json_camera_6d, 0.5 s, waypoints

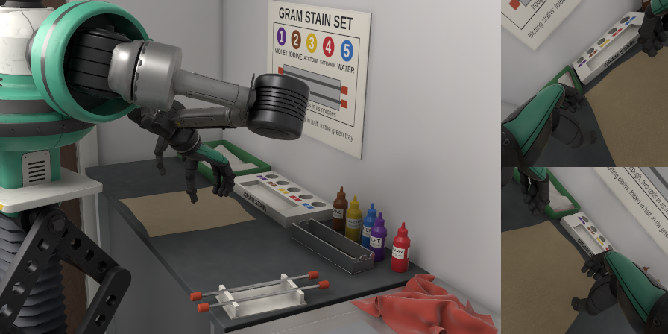R -101 59 1470, 0 95 32, 72 -22 65, 52, tips 15 13 124, 21 80 125, 3 80 126, -13 81 122, -28 83 110. L -187 4 1634, 1 95 31, -92 13 -37, 52, tips 14 -13 124, 21 -80 125, 4 -81 126, -13 -81 122, -27 -83 109. Base. Camera 1422, 1 -95 -31
{"right": {"position": [-0.101, 0.059, 1.470], "rotation": [-0.689, -0.230, 0.687, 0.725, -0.224, 0.652], "gripper": 0.052, "thumb": [0.015, 0.013, 0.124], "index": [0.021, 0.080, 0.125], "middle": [0.003, 0.080, 0.126], "ring": [-0.013, 0.081, 0.122], "little": [-0.028, 0.083, 0.110]}, "left": {"position": [-0.187, 0.004, 1.634], "rotation": [0.394, 0.284, -0.874, -0.919, 0.134, -0.371], "gripper": 0.052, "thumb": [0.014, -0.013, 0.124], "index": [0.021, -0.080, 0.125], "middle": [0.004, -0.081, 0.126], "ring": [-0.013, -0.081, 0.122], "little": [-0.027, -0.083, 0.109]}, "base": [0.000, 0.000, 0.000]}

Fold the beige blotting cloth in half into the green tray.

{"right": {"position": [-0.104, 0.070, 1.448], "rotation": [-0.683, -0.228, 0.694, 0.731, -0.204, 0.652], "gripper": 0.054, "thumb": [0.015, 0.012, 0.124], "index": [0.021, 0.082, 0.125], "middle": [0.004, 0.081, 0.126], "ring": [-0.013, 0.082, 0.122], "little": [-0.027, 0.084, 0.110]}, "left": {"position": [-0.192, 0.014, 1.612], "rotation": [0.372, 0.283, -0.884, -0.928, 0.112, -0.355], "gripper": 0.053, "thumb": [0.015, -0.013, 0.124], "index": [0.021, -0.081, 0.125], "middle": [0.004, -0.080, 0.126], "ring": [-0.013, -0.081, 0.122], "little": [-0.027, -0.083, 0.109]}, "base": [0.000, 0.000, 0.000]}
